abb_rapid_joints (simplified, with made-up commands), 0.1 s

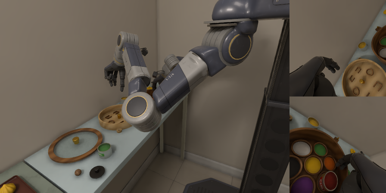R joints 28 52 -88 106 14 -109 83, 450 -108 69, -5 -12 -99, 92 -38 0, 72, tips 15 3 125, 24 91 126, 6 90 126, -10 40 62, -21 40 56. L joints 45 60 -60 105 45 -87 13, 532 184 199, 8 10 -99, -92 39 -3, 73, tips 15 -3 124, 24 -91 126, 6 -91 125, -10 -40 66, -21 -39 60. Torso joints 622. Base. Camera 30 731 448, 50 -78 -39, -85 -52 -5
T_ROB_R: MoveAbsJ [27.9,51.6,-87.8,105.8,14.4,-108.6,82.9], v10, fine, tool0;
T_ROB_R: g_MoveTo 72.3;
T_ROB_R: Set_thumb [14.8,3.0,124.6];
T_ROB_R: Set_index [23.9,90.5,125.8];
T_ROB_R: Set_middle [6.4,90.0,125.5];
T_ROB_R: Set_ring [-9.6,40.3,62.2];
T_ROB_R: Set_little [-21.5,39.6,55.9];
T_ROB_L: MoveAbsJ [45.4,59.9,-60.3,104.8,45.4,-87.2,12.9], v10, fine, tool0;
T_ROB_L: g_MoveTo 72.5;
T_ROB_L: Set_thumb [15.3,-3.2,124.3];
T_ROB_L: Set_index [23.8,-90.8,125.5];
T_ROB_L: Set_middle [5.8,-90.6,125.3];
T_ROB_L: Set_ring [-10.1,-40.1,66.5];
T_ROB_L: Set_little [-20.9,-39.2,59.6];
Set_torso [622.3];
Set_base [0.0,0.0,0.0];

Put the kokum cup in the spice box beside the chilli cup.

T_ROB_R: MoveAbsJ [31.3,54.4,-86.2,109.2,17.7,-109.3,79.7], v200, fine, tool0;
T_ROB_R: g_MoveTo 73.2;
T_ROB_R: Set_thumb [15.0,2.8,124.5];
T_ROB_R: Set_index [23.9,90.4,125.7];
T_ROB_R: Set_middle [6.3,90.6,125.5];
T_ROB_R: Set_ring [-9.6,40.3,64.0];
T_ROB_R: Set_little [-21.6,39.8,58.1];
T_ROB_L: MoveAbsJ [42.2,59.1,-63.6,103.6,44.7,-83.5,8.3], v300, fine, tool0;
T_ROB_L: g_MoveTo 72.3;
T_ROB_L: Set_thumb [15.3,-2.9,124.2];
T_ROB_L: Set_index [23.9,-91.0,125.5];
T_ROB_L: Set_middle [5.9,-91.0,125.3];
T_ROB_L: Set_ring [-10.7,-40.2,66.2];
T_ROB_L: Set_little [-21.3,-39.2,59.7];
Set_torso [621.4];
